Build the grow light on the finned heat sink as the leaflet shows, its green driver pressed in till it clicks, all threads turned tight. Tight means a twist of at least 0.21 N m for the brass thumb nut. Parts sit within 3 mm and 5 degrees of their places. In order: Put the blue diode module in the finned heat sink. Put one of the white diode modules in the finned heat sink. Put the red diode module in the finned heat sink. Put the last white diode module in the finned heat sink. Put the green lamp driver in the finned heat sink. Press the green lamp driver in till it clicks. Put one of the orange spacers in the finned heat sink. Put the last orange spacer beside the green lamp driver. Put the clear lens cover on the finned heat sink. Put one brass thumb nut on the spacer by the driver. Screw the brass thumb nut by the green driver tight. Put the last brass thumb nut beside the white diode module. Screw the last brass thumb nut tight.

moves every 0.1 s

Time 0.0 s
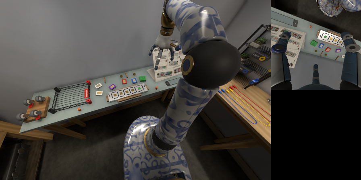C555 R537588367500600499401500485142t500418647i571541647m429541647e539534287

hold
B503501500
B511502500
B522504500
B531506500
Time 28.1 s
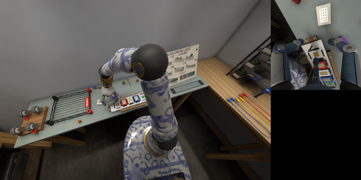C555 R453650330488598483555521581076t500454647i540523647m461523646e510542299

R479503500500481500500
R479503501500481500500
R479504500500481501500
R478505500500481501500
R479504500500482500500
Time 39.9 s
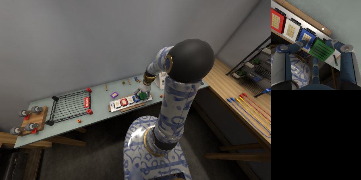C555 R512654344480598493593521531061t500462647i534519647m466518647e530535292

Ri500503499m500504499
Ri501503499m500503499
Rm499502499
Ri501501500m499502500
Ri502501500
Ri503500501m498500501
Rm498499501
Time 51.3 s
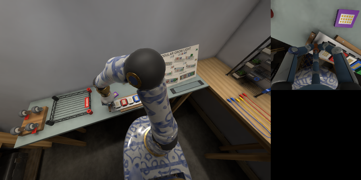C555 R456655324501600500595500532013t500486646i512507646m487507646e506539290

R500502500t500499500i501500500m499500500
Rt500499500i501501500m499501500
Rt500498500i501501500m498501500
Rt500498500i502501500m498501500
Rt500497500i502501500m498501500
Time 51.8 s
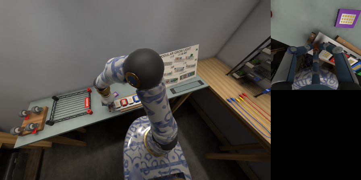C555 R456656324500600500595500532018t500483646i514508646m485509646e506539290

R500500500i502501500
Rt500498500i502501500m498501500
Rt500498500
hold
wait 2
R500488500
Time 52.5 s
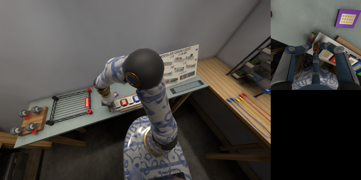C555 R456656324500600500595500532024t500480646i517510646m483510646e506539290

R501476500i501500500
R507471500500499500500
R515474501500497500500t500497500i503502500m497502500
R529482502500494500500
R543491502500492500500
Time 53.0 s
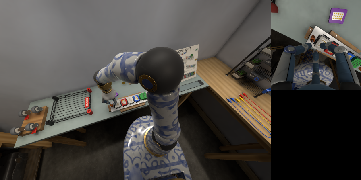C555 R462644325500600500593500536028t500478646i519511646m481511646e515535284

R552499502500491499500
R554503503500490499500
R555504504500489499500
R555503504500489499500
R555503505500490499500
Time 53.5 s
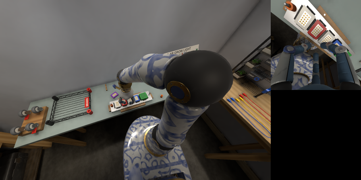C555 R487645326499600500586500551030t500477646i520512646m480512646e527532275

R555504507500490499500
R555504510500490499500
R554504513499489498500
R553504517500489498500
R552504519500490499500
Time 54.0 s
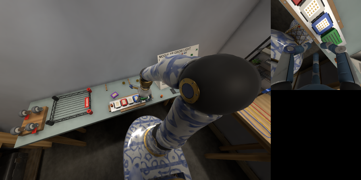C555 R518647332499600500573501568031t500477646i520512646m480512646e533531272

R552504521500490499500
R552504523500490498500
R551504524500489498500
R551505524500489499500
R548507523501491499500
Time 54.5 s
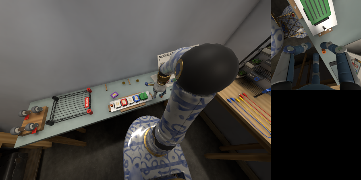C555 R544649343499600499559501581031t500477646i520512646m480512646e534533284

R542510520501492499500
R528513513500494499500
R515515507500497499500
R506510503
hold
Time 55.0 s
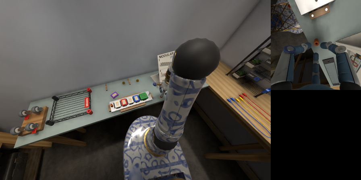C555 R557655349500600499552501585031t500477646i520512646m480512646e536536295

hold
hold
R498509501
R497518501t500502500i498499500m501499500
R498520501t500504500i496498500m506496500
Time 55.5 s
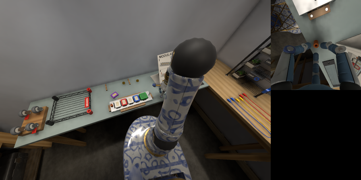C555 R556659349500600500552500585030t500477646i520512646m480512646e536537298

R499515500m505497500
R500508499t500504500i496498500
Rt500504500i496498500m504498500
R500500500t500504500i496498500
Rt500501500i499499500m501500500
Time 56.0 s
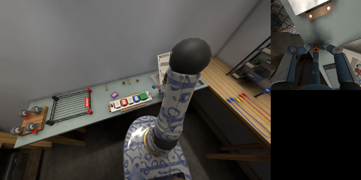C555 R556663349500600500552500585017t500483646i514509646m486508646e536539301

Rt500503498i495497497m505497497
R499498500t500506497i491494495m509495495
R497490500500498500500t500508497i490494495m510494495
R492481500500497500500t500507497
R483476500500494500500
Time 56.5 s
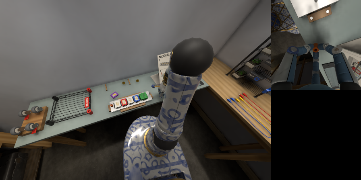C555 R555659349500600500550500587013t500485646i513507646m488507645e535537298

R473474500500490500500
R465473500500487500500
R461472499500485500500i491496495
R462475499500486500500
R466479500500487500500
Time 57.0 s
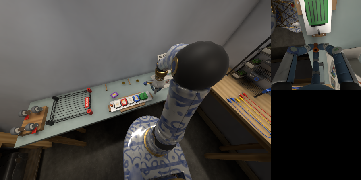C555 R537645349501600501529499596013t500485645i513507645m488507645e532533285

R475488500500490501500
R484496500499494501500
R493500500
R497501500500499500500
hold
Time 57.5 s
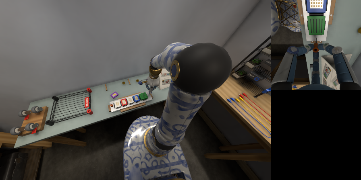C555 R530642349500600500520500598013t500485645i513507645m488507645e531533283

hold
R499505501
R497509501
R497512500
R499514500
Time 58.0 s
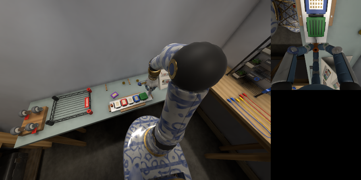C555 R529646349500600500519500598013t500485645i513507645m488507645e531533285

R500518500
R500521500
R500519499
R500515499t500505498i494497497m506495497
R499509499t500501499i498499499m502498499
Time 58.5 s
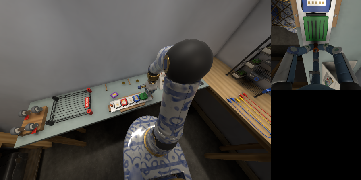C555 R529655349500600500520500598013t500485645i512508645m487507646e529535291

Rt500499500i501500500m499500500
Rt500498500i501500500m499501500
Rt500498500i502501500m499501499
R500500500t500498500
hold
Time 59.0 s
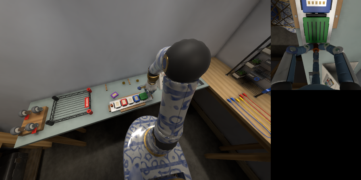C555 R529656349500600500519500598018t500483645i514509646m485509646e529535292

hold
hold
hold
R500490500
R501480500
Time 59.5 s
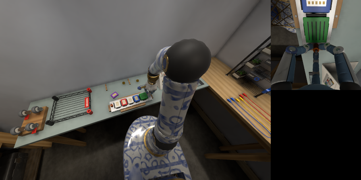C555 R529654349500600500519500598019t500482645i515509646m485509645e529535291

R506478501500502500500
R512484504500504500500t500499501i502501501m498501501
R522497507500508500500t500498501
R531509509500512500500t500498501i502501501
R534516510500512500500
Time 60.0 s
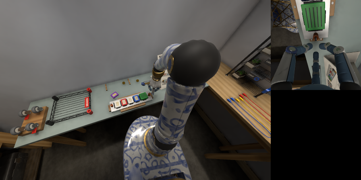C555 R537650352500600500530500595022t500481646i516510646m484510646e531534290

R530517509500511499500i501500500m499500500
R523513506500508499500t500499500
R515508504500506500500i501500500
R508504502
hold
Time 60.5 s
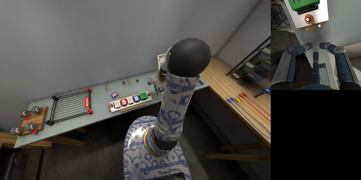C555 R548656355500600500543500590024t500480646i517510647m483510646e533537298

hold
hold
Rt500497501i503502501m497502501
Rt500482505i515509505m484509505
Rt500460505i534520505m465520505
Rt500450501i546526500m454527501
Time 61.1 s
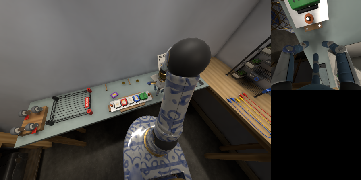C555 R548656355500600500542500591057t500462651i531518651m469518651e533537298

Rt500456495i540523495m460523495
Rm476514494
hold
Rt500496499
Rt500499500
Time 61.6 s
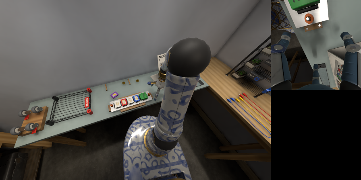C555 R548656355500600500542500591142t500418647i570540647m430540647e533537298

hold
hold
R505489500500502500500t500507500i495497500m505497500
R513480501500504500500t500512500i490494500m510494500
R527482501499508500500t500512500i490494500m510494500
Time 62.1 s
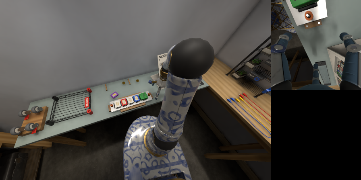C555 R550652355500600500545500589135t500424647i566538647m435538647e534536295

R540491501498512501500t500509500i490494500m510495500
R550499501498516501500t500506500i490494500m510495500
R554504502498517501500t500505500i490494500m510494500
R555506505498518502500t500505500i490494500m510494500
R555506509498518502500t500507500i490494500m510494500
